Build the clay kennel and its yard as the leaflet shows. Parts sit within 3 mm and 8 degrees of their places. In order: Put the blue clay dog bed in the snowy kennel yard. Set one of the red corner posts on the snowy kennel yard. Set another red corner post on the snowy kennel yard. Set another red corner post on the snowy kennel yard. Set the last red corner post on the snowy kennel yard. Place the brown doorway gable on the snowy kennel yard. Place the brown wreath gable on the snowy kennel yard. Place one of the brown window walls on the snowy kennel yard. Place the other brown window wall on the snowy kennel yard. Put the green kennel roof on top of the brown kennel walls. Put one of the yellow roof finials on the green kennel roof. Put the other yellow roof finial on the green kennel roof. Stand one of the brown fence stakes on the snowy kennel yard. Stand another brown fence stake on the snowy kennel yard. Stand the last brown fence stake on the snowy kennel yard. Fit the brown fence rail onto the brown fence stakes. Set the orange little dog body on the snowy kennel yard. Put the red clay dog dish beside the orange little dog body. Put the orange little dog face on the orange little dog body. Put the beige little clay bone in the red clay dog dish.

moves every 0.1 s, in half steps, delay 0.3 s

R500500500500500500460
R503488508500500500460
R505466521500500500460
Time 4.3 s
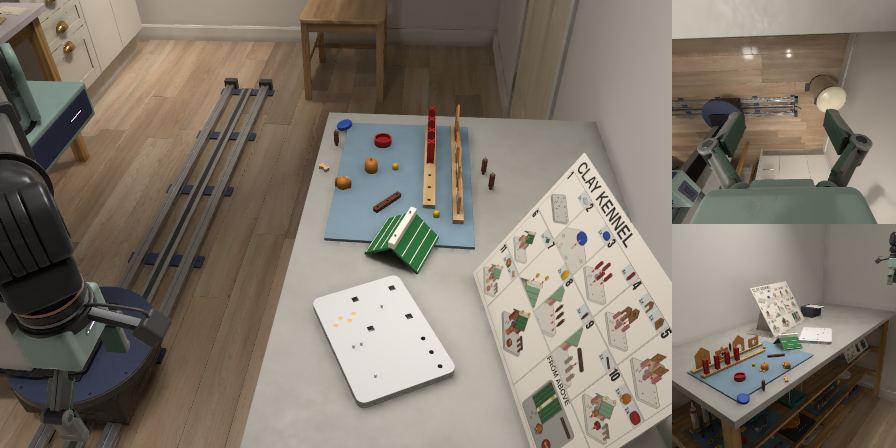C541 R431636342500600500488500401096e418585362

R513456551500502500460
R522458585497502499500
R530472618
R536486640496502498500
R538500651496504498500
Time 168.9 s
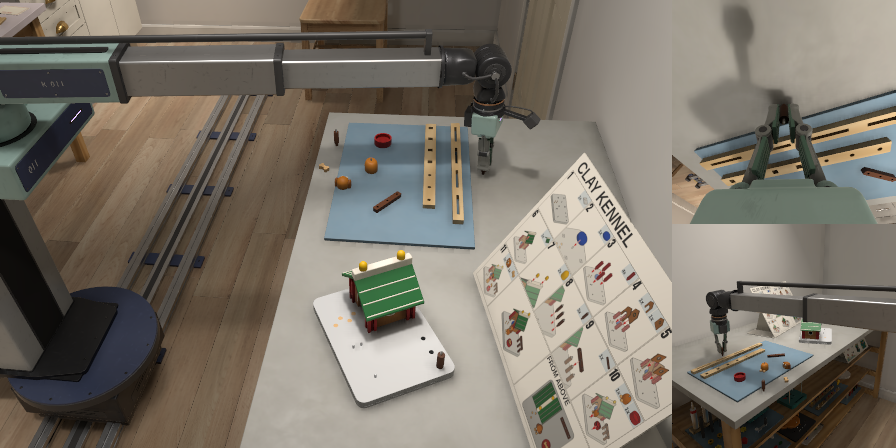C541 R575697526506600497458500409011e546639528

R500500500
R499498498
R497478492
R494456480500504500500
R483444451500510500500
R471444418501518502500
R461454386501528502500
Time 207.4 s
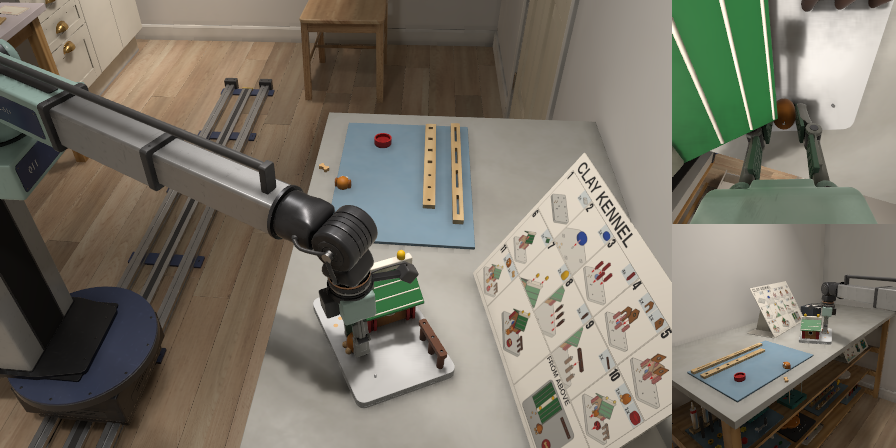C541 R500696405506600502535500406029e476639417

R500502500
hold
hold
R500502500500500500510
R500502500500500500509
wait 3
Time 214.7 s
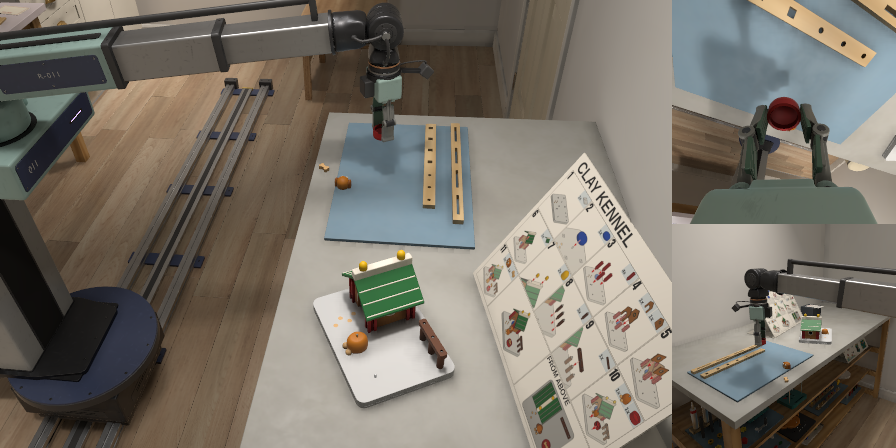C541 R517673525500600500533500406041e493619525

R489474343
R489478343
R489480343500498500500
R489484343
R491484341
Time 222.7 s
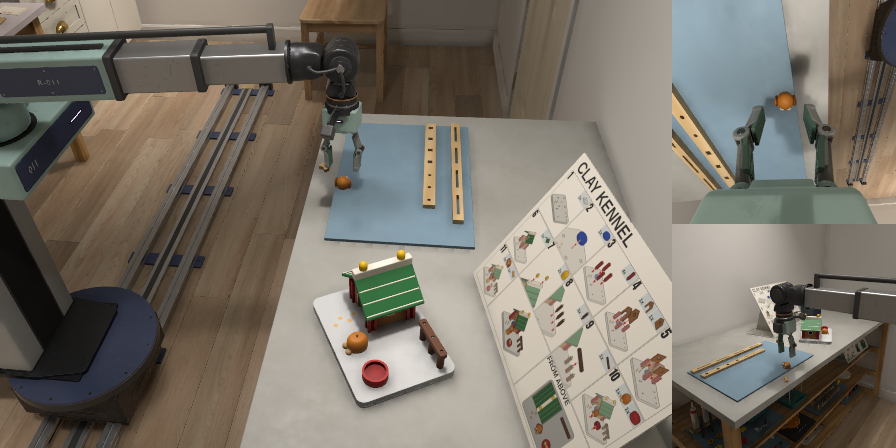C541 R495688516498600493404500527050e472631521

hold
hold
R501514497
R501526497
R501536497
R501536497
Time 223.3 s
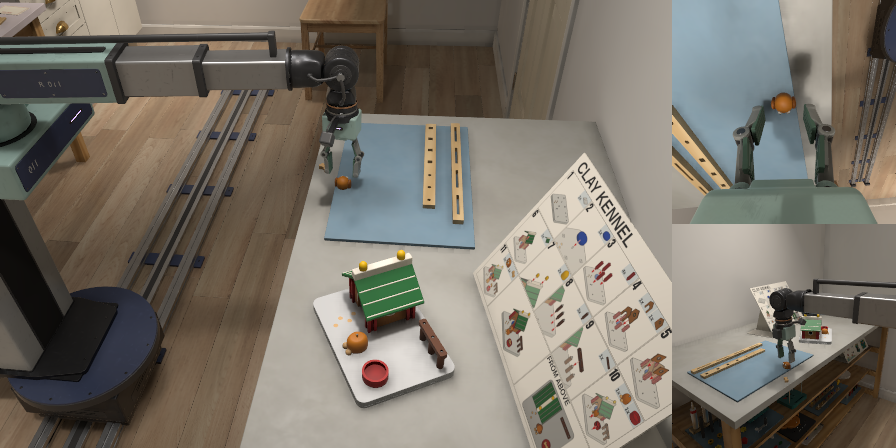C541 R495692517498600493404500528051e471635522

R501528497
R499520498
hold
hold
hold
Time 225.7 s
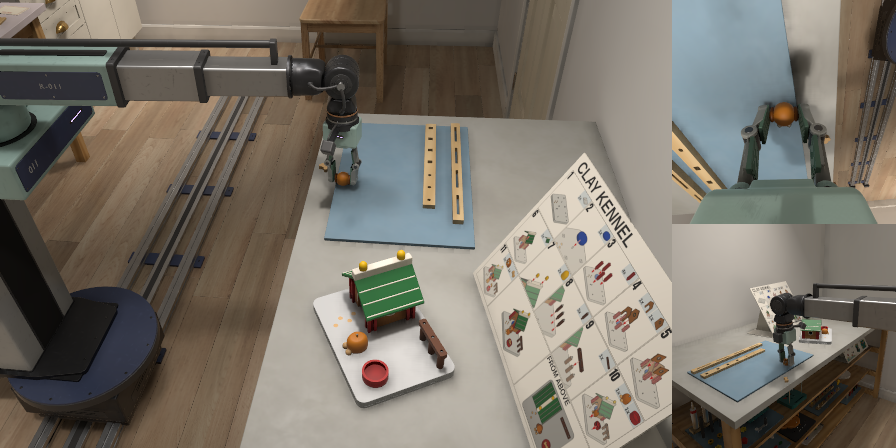C541 R495694515498600493404500527037e471639521

R507432372504432502500
R508440363504426502500
R507450362504422502500
R508456366503420501500
R505462370503418501500
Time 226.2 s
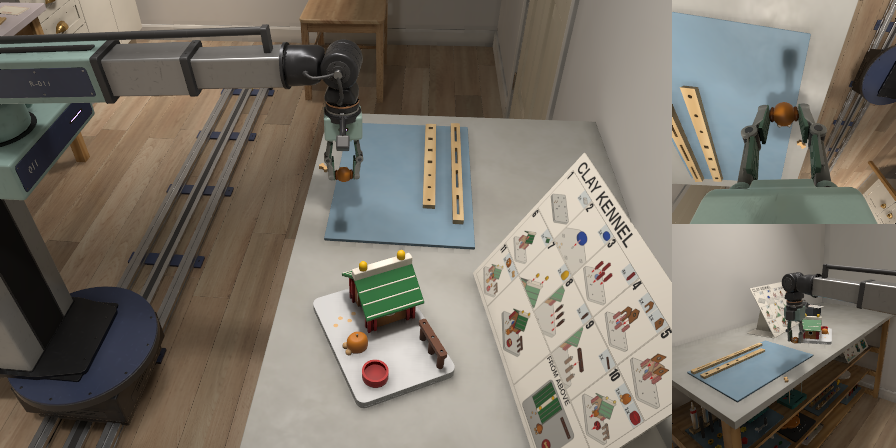C541 R496678494499600496400498491037e472624503

R506466375503416498500
R506468375503416498500
R507470376502416496500
R507472376501418497500
R506476375501418497500
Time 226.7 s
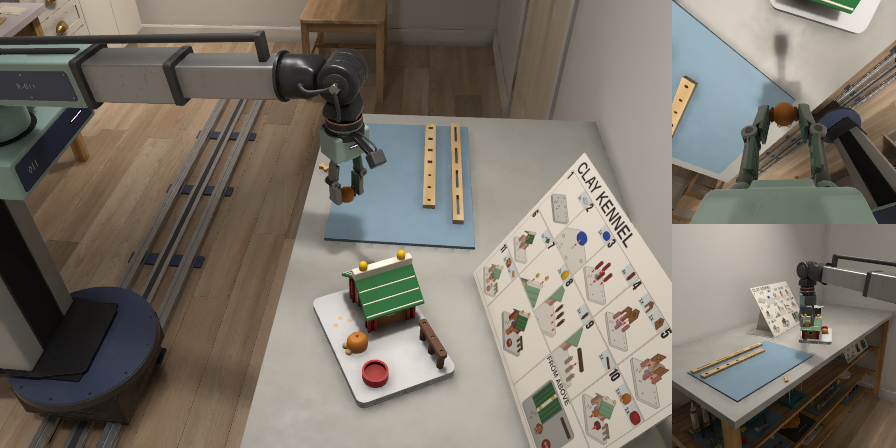C541 R498669466501600499423500436037e474616477

R505478373499418496500
R506482367499418496500
R507486362498418494500
R508496356498418494500
R508514356497424495500
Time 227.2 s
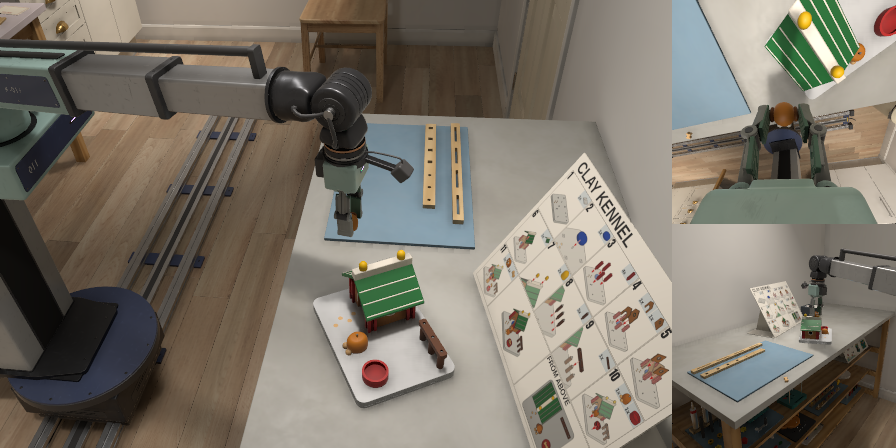C541 R499663439503600501473502404037e475610452

R506536365497434495500
R504568400497454495500
R503592440498472497500
R500598476
R500592493
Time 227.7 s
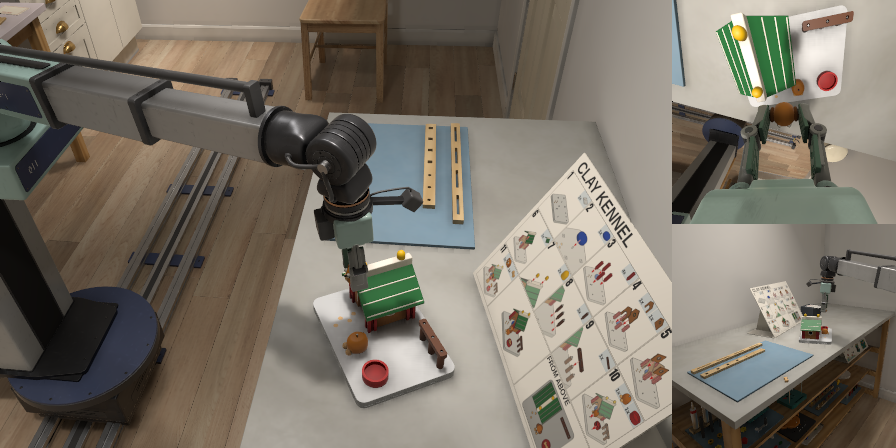C541 R500666410506600503527501404037e476611424

R499572498
R500556500
R500532500
hold
hold
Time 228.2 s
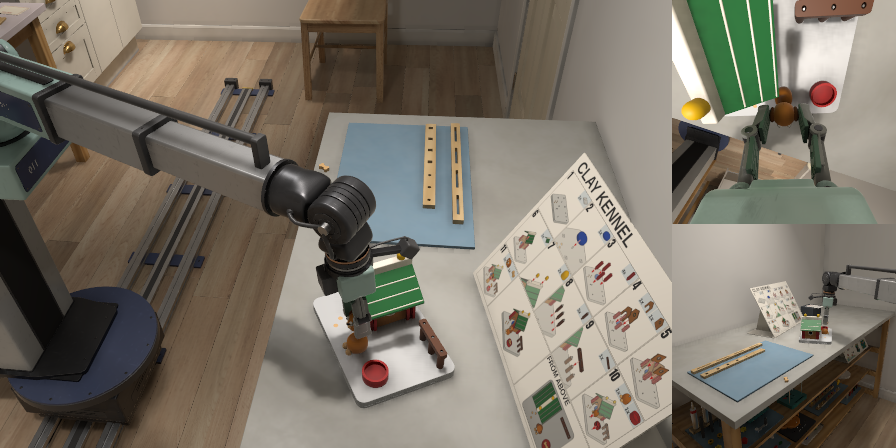C541 R501684404507600502535500406037e476627417

hold
R500500500
R500504500
R500508500
R500510500
hold
R500506500
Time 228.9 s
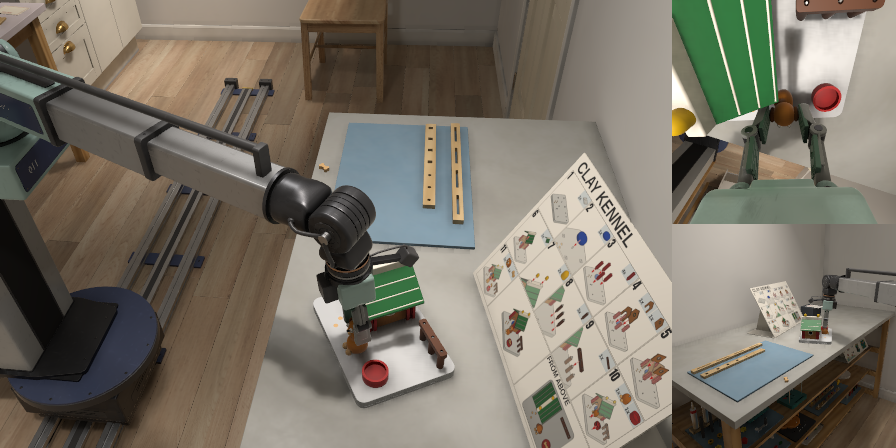C541 R500687404507600502535500406037e476631417

hold
R500506500
R500506500
R500506500
R500506500
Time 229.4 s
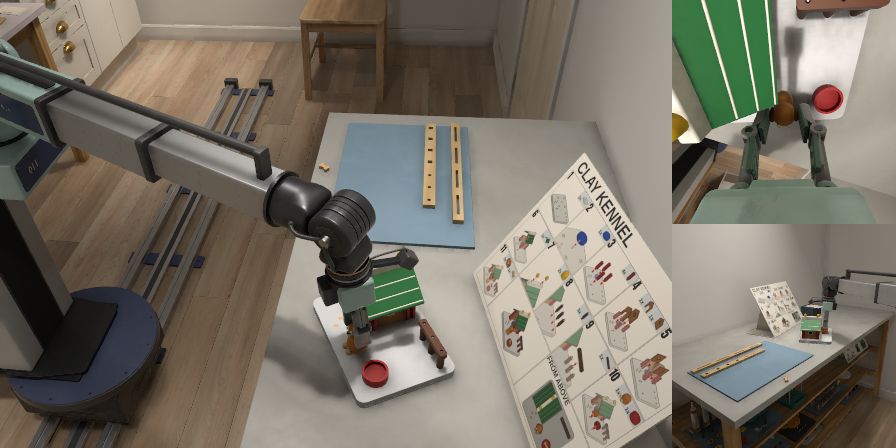C541 R500689404507600502535500406037e476633417

R500506500
hold
R500504500
R500504500
hold
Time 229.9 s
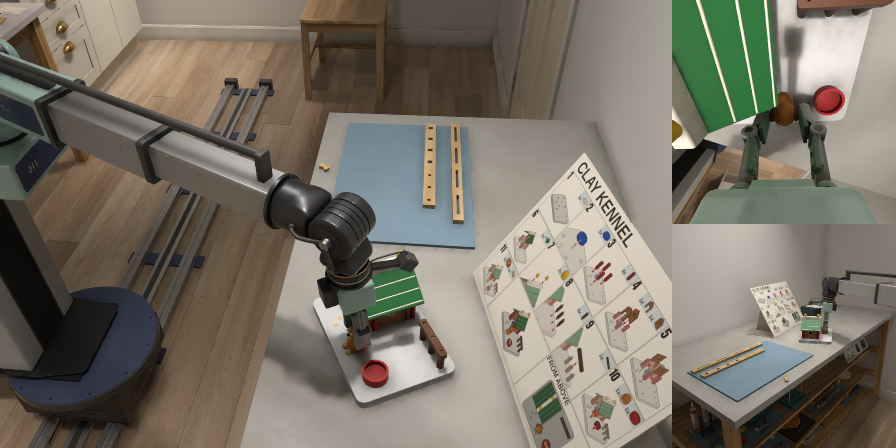C541 R500690404507600502535500406037e476634417

hold
R500502500500500500510
R500502500500500500508
hold
hold
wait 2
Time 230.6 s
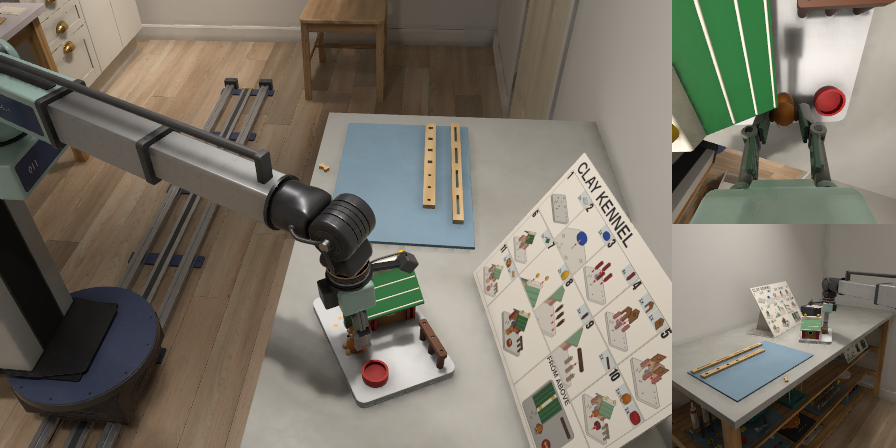C541 R500691404507600502535500406038e476634417

R500474500
R500444500
R500408500
R499386506500500500483
R496380527501504502500
R494388558501510502500
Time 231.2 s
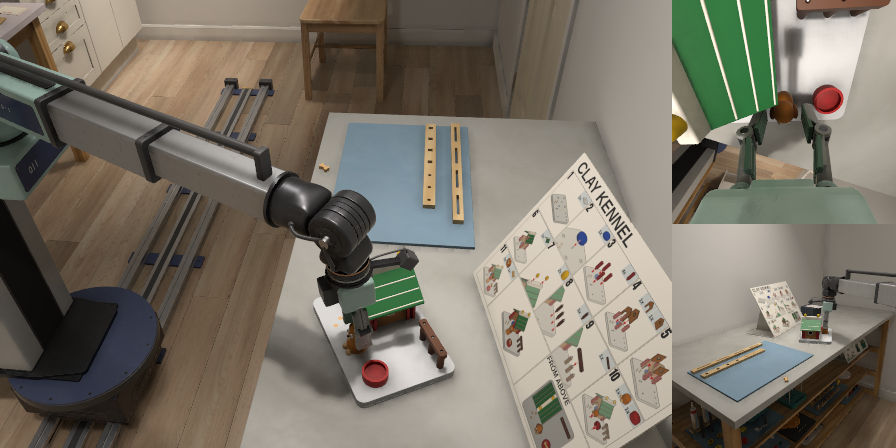C541 R500688404507600502535500406045e476631417

R487422598501520502500
R483460631502528503500
R481490649502534503500
R481506656502538503500
R479516657502542503500
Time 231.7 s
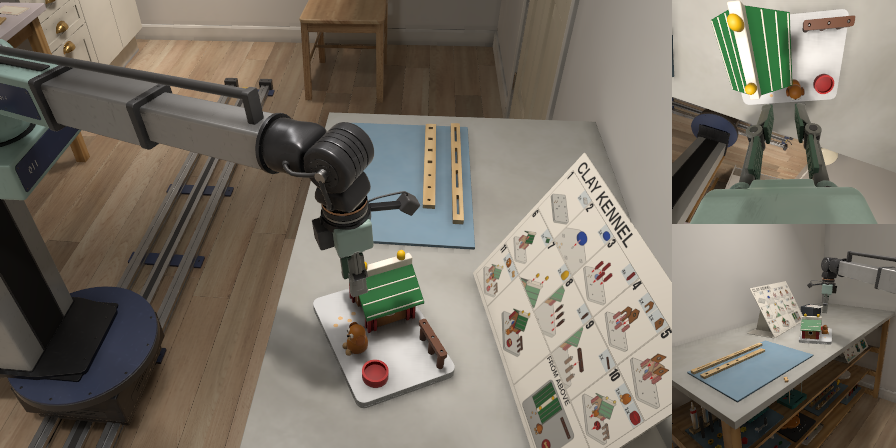C541 R500665412507600502530500405028e475611424

R479520657503544505500
R478526656503546505500
R480528654502546503500
R480530654502546503500
R480530654501548504500
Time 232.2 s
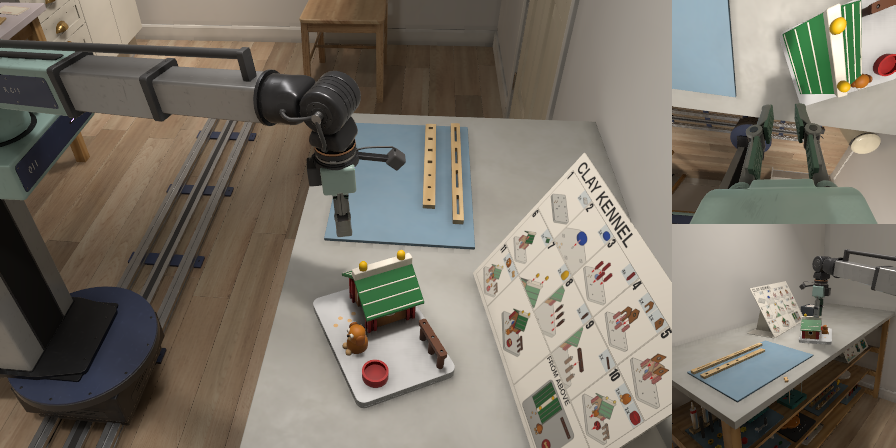C541 R496665445505600502502502400028e470612454

R480532654501548504500
R480534654501546504500
R480538654501546502500
R480540652501544502500
R480544652499542503500
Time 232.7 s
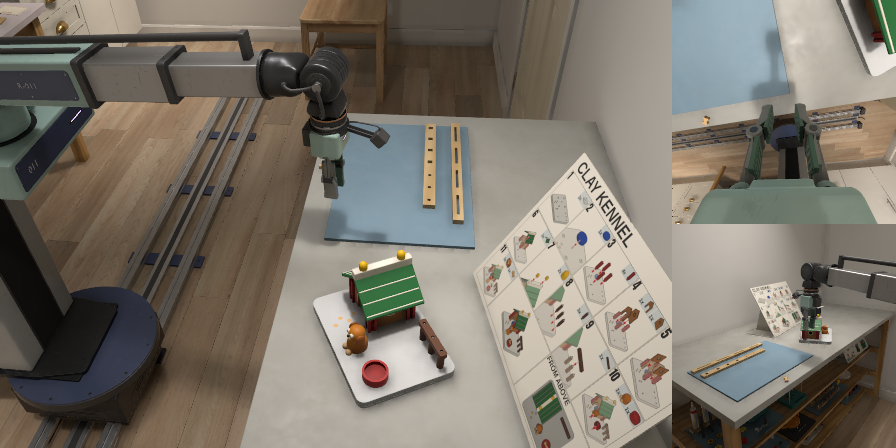C541 R491671478502600501468502405028e466617484

R481546649499540503500
R482552643499536503500
R482556633501532502500
R485560612500524500500
R487560591500518500500
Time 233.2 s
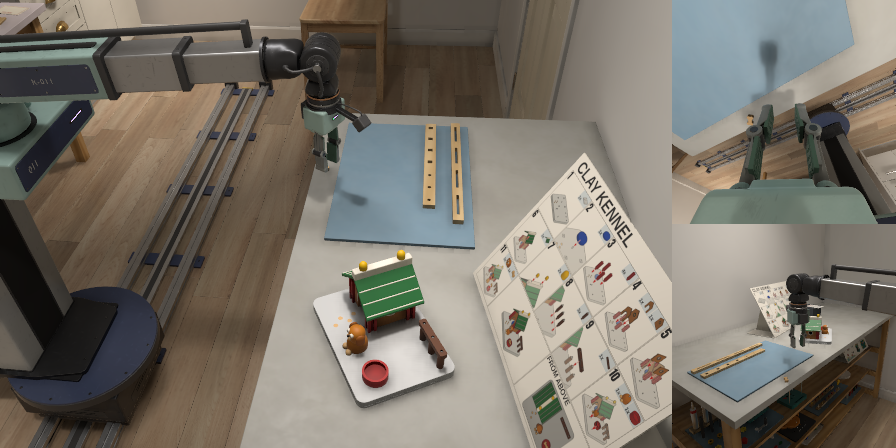C541 R487680511501600500440500420028e462625513

R490560560500512500500
R495554535
R499538516
hold
hold
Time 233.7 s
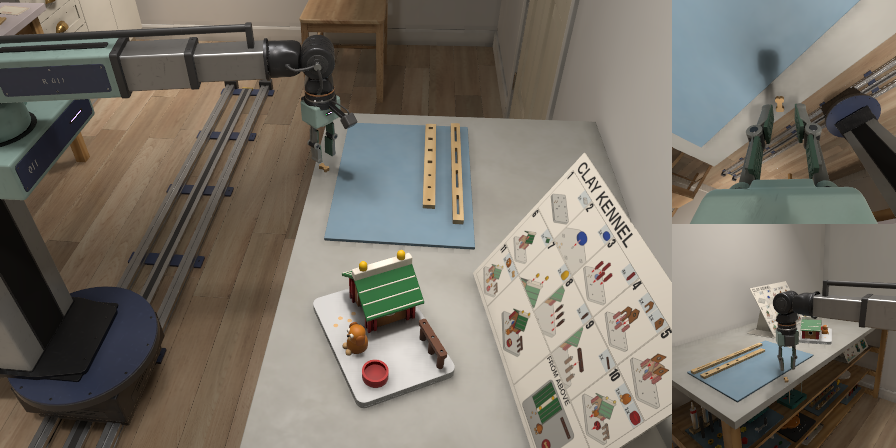C541 R484693534500600499427500432028e459636533

hold
hold
R499508498
R499516498
R500520500
R500516500
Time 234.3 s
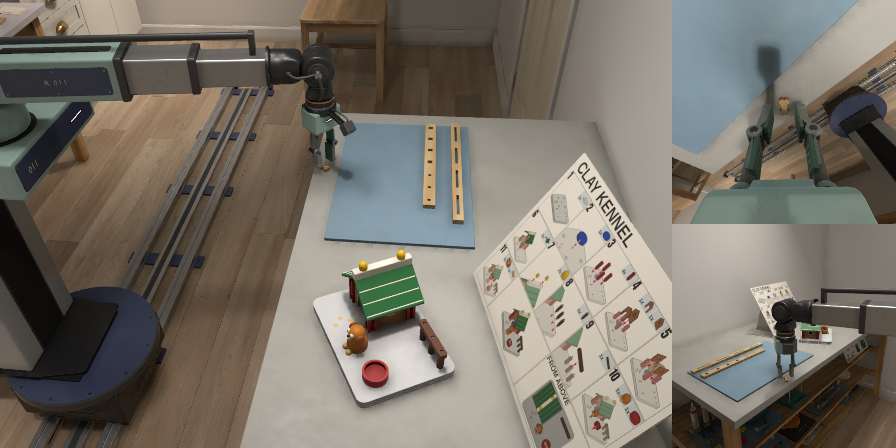C541 R484697536500600500426500433028e459640535

hold
R500504500
hold
R500500500500500500483
hold
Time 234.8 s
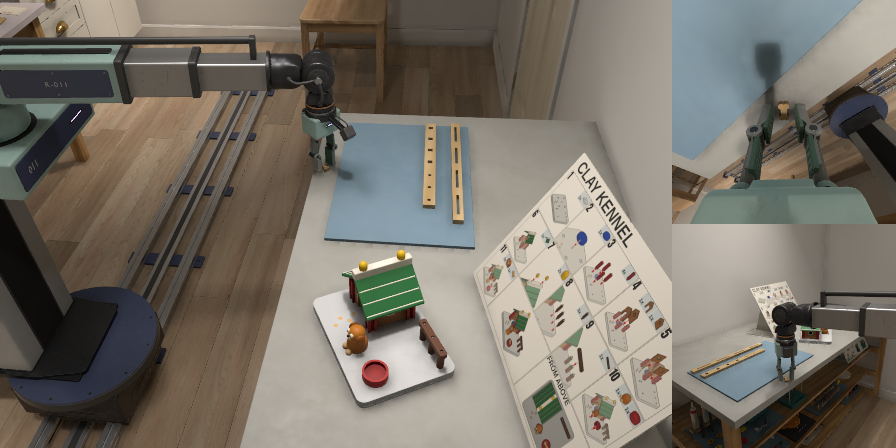C541 R484700536500600500426500433028e459642535

hold
hold
hold
R500500500500500500496
hold
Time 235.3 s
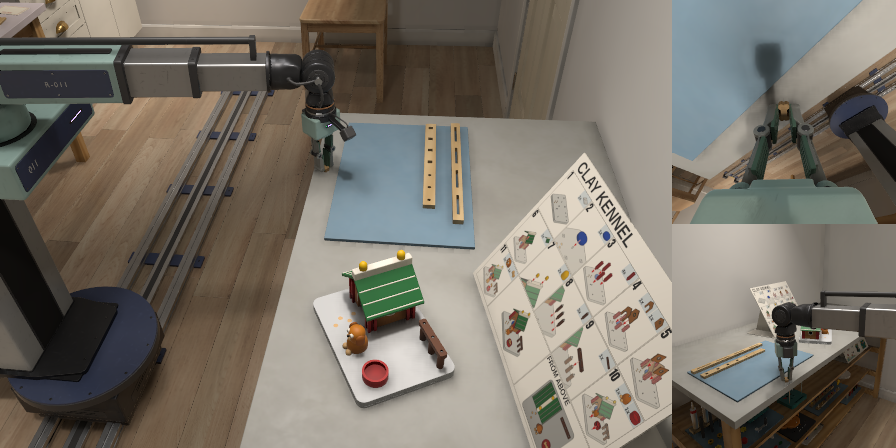C541 R484701536500600500426500433014e459642535

hold
R501474497
R502444492
R506414469500502500500
R509400443500504500500
R515398409500506500500
R518406385500508500500
R522420366500508500500
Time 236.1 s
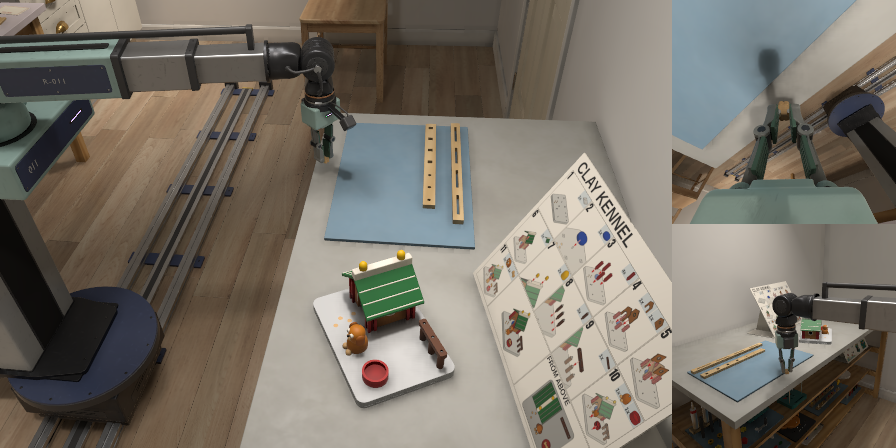C541 R485691533500600500426500433014e459636533

R524432355500510500500
R524444348500510500500
R525454345498512501500
R525460342498512501500
R525466342498512501500
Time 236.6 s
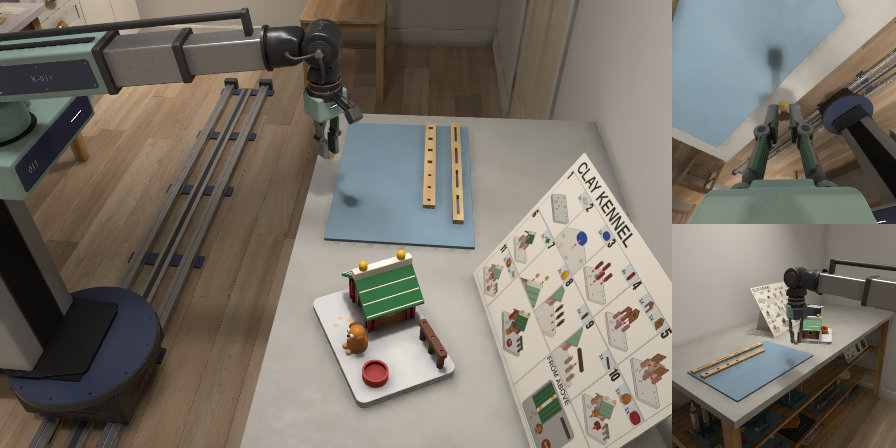C541 R489673507500600500422501438014e463619512

R527472341500514500500
R526476339500514500500
R526478339500514500500
R526480339497514499500
R526484339497514499500
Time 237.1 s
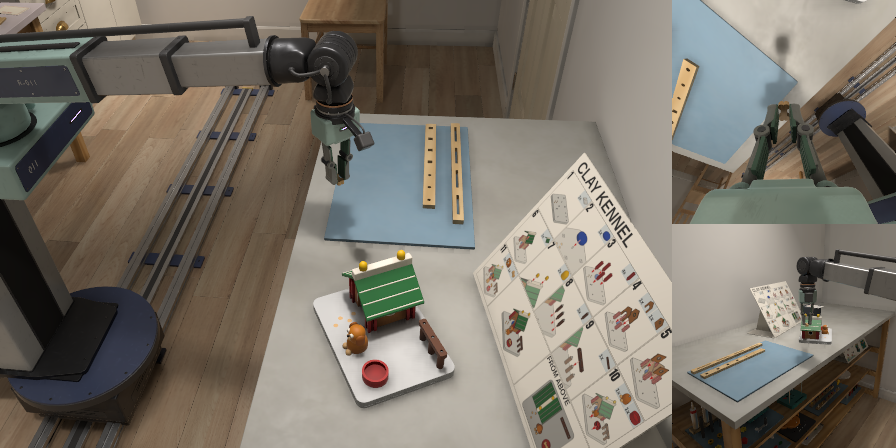C541 R494665473500600501416500445014e470612483

R527488338497514499500
R526494337500514500500
R526500337500512500500
R526508339500512500500
R527518341500512500500
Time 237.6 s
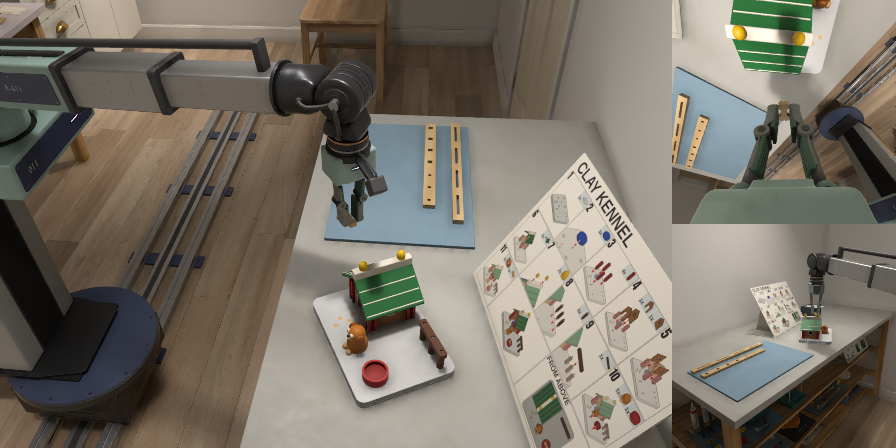C541 R500661439500600500411500454014e476608453

R525534345500510500500
R523552350498510501500
R519578375
R514596408497506499500
R509604446
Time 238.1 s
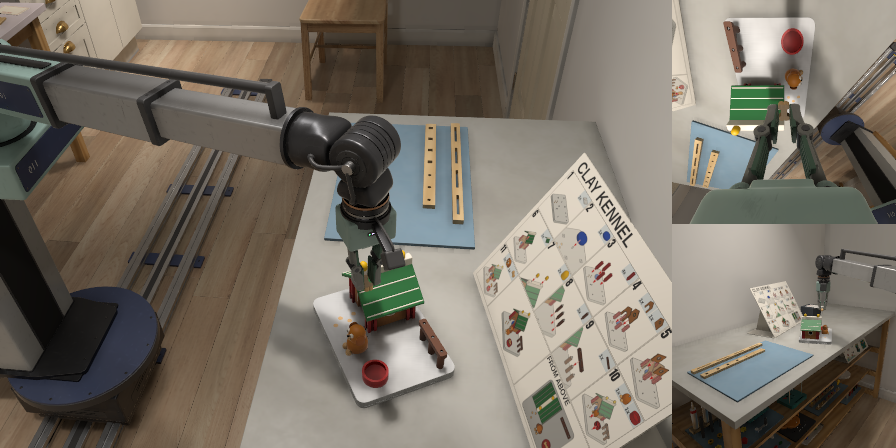C541 R505665405500600501408500462014e483610421

R505598475
R500582493
R499560498
R498536501
R500516500
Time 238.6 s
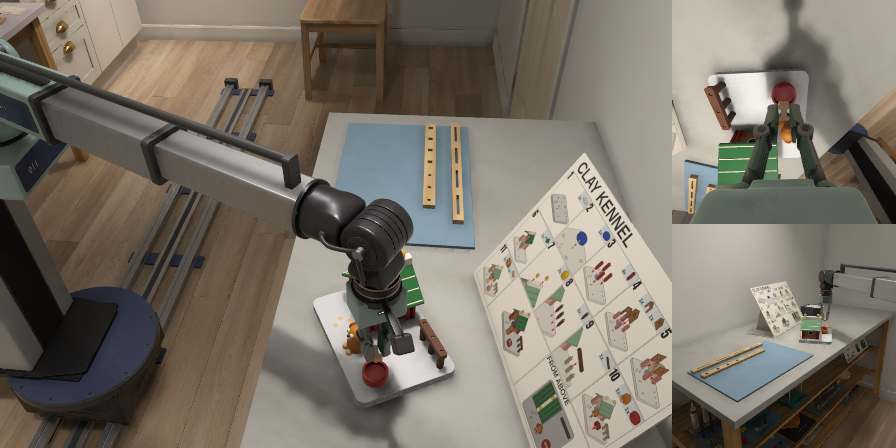C541 R507684389500600500406500465014e487627404

hold
hold
hold
hold
R501504502
R501508502
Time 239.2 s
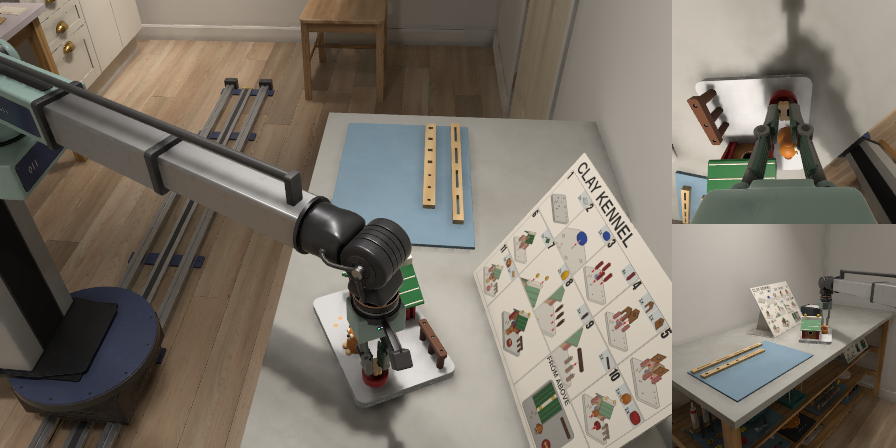C541 R507691389500600500406500465014e487634404

R501512502
R500514500
R500512500
R500510500
R500506500
R500504500
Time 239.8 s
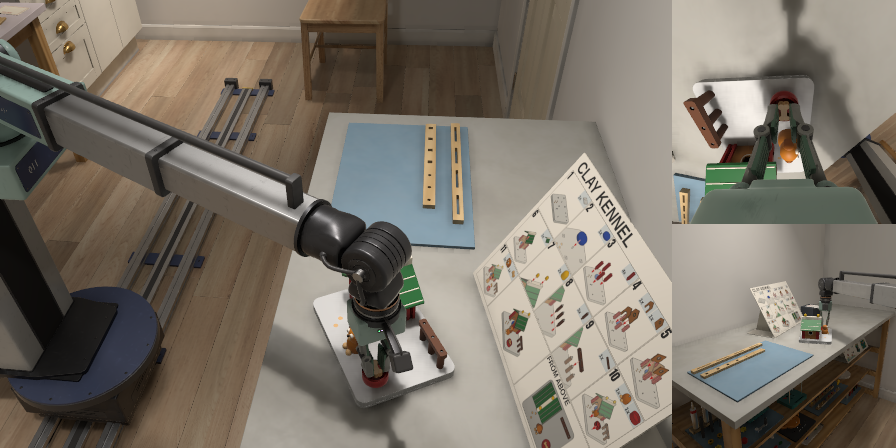C541 R507693390500600500406500465014e487635404

hold
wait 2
R500500500500500500510
R500500500500500500508
hold
hold
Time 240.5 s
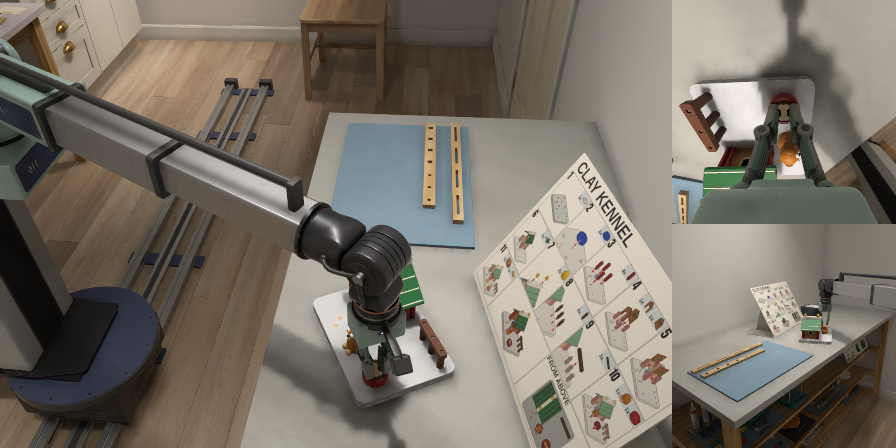C541 R507694390500600500406500465014e487637404

hold
hold
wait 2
R495478503
R492450506500500500540
R482416512500500500540
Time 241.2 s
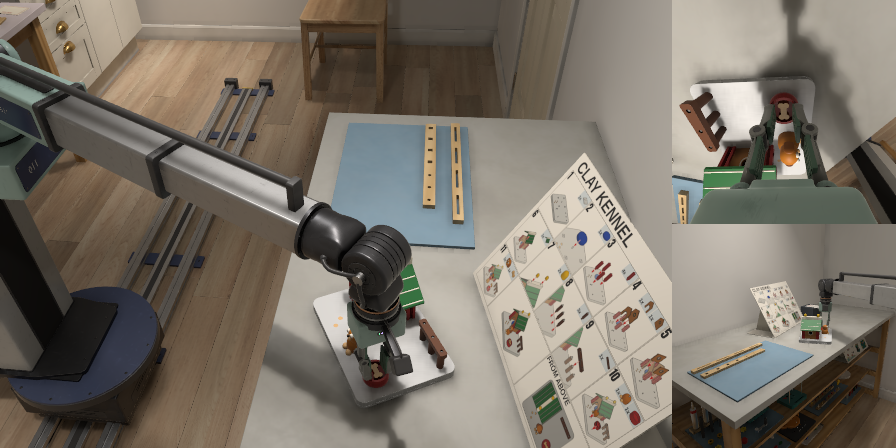C541 R507694390500600500406500465022e487637404

R475396517500500500540
R467378523500500500540
R462370526500500500536
R462374526
R464384525
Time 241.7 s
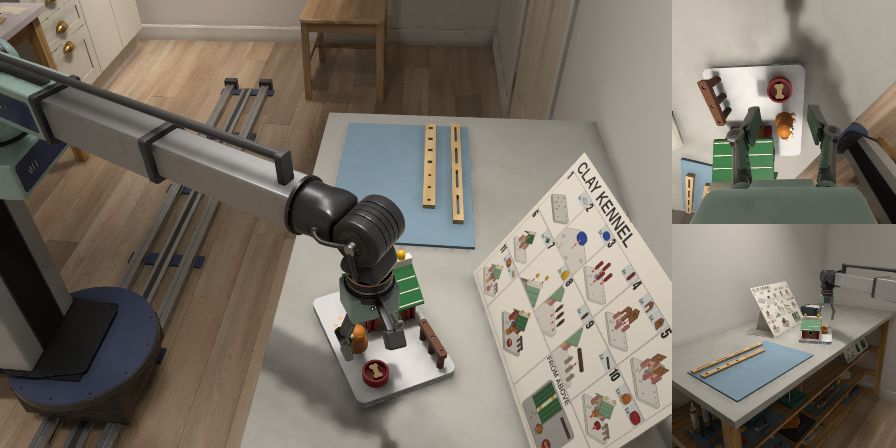C541 R504680392500600500406500465062e485626406

R469408522
R472430519
R482458512
hold
R498494501
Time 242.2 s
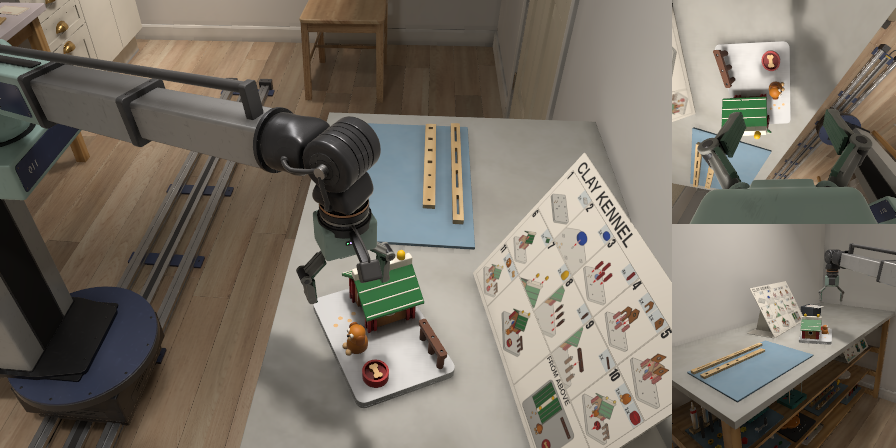C541 R497655397500600500406500465096e477604411

hold
hold
hold
hold
hold
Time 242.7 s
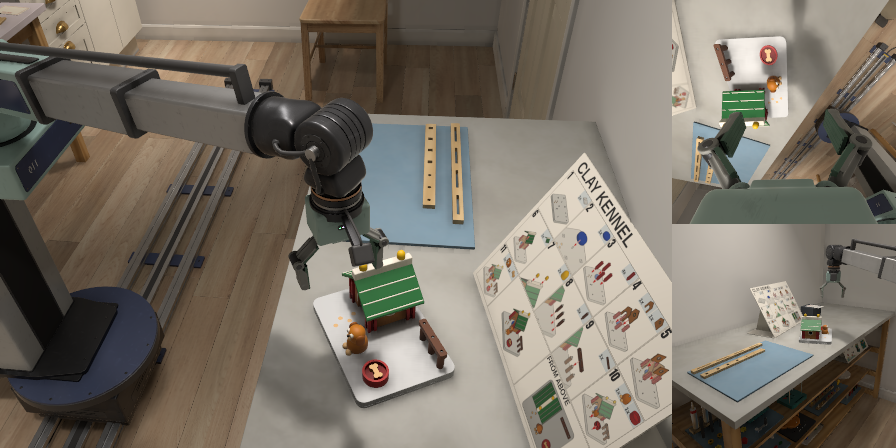C541 R495651398500600500406500465096e475599412

hold
hold
hold
hold
hold
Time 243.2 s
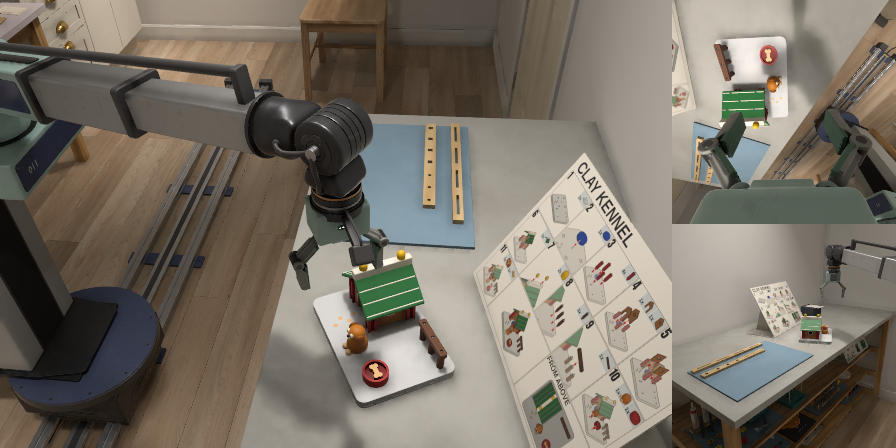C541 R495651398500600500406500465096e475599412

done
